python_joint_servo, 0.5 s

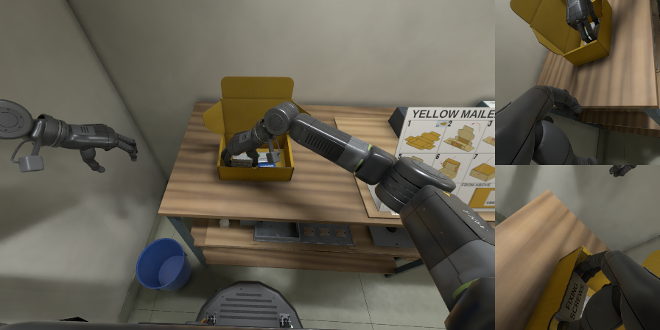R joints 64 19 -71 81 79 -61 -37, 495 35 878, 11 -1 -99, 4 100 0, 65, tips 15 8 125, 24 88 126, 6 87 126, -10 43 56, -22 42 51. L joints 107 84 -113 107 108 -49 -42, 420 368 968, 9 6 -99, -58 82 0, 66, tips 15 -6 124, 24 -87 125, 7 -87 126, -10 -40 66, -22 -39 59. Torso joints 317. Base. Head 2 50. Camera 80 5 1401, 62 2 -79, 3 -100 0
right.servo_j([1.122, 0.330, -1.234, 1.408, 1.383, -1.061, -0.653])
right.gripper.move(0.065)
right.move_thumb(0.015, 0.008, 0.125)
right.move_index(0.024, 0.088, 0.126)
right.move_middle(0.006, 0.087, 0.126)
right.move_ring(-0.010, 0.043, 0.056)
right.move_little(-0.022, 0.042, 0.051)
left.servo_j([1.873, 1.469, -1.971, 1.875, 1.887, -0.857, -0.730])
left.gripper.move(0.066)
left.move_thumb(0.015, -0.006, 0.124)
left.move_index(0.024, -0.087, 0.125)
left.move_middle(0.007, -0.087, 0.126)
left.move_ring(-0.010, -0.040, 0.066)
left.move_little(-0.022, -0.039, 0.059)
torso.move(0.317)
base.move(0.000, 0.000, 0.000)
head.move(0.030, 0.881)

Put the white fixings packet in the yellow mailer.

right.servo_j([1.092, 0.292, -1.251, 1.287, 1.400, -1.007, -0.754])
right.gripper.move(0.050)
right.move_thumb(0.015, 0.020, 0.124)
right.move_index(0.023, 0.085, 0.126)
right.move_middle(0.006, 0.078, 0.125)
right.move_ring(-0.010, 0.042, 0.056)
right.move_little(-0.021, 0.041, 0.051)
left.servo_j([1.874, 1.469, -1.971, 1.875, 1.888, -0.858, -0.730])
left.move_thumb(0.016, -0.006, 0.124)
left.move_little(-0.021, -0.039, 0.059)
